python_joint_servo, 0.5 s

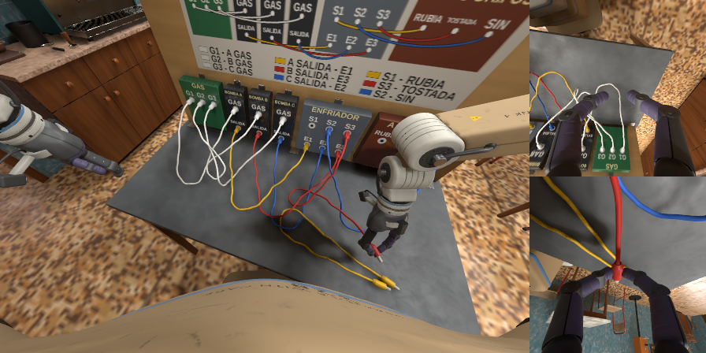R joints 103 37 -123 126 -72 16 -110, 206 -291 77, -39 -10 -92, 25 -97 0, 11, tips 0 -14 145, 0 13 146. L joints 143 62 -123 129 -78 16 55, 339 363 241, 21 -4 -98, 17 99 0, 27, tips 0 22 146, 0 -22 146. Torso joints 525. Base. Head 0 54. Camera 92 1 564, 58 0 -81, 0 -100 0
right.servo_j([1.794, 0.640, -2.141, 2.194, -1.248, 0.271, -1.923])
right.gripper.move(0.011)
right.move_thumb(0.000, -0.014, 0.145)
right.move_index(0.000, 0.013, 0.146)
left.servo_j([2.488, 1.074, -2.152, 2.259, -1.369, 0.282, 0.957])
left.gripper.move(0.027)
left.move_thumb(0.000, 0.022, 0.146)
left.move_index(0.000, -0.022, 0.146)
torso.move(0.525)
base.move(0.000, 0.000, 0.000)
head.move(-0.001, 0.944)

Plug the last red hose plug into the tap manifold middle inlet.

right.servo_j([1.925, 0.840, -2.037, 2.112, -1.242, 0.500, -1.484])
right.gripper.move(0.000)
right.move_thumb(0.000, 0.007, 0.134)
right.move_index(0.000, -0.018, 0.128)
left.servo_j([2.483, 1.074, -2.154, 2.261, -1.365, 0.276, 0.958])
torso.move(0.527)
head.move(-0.002, 0.942)
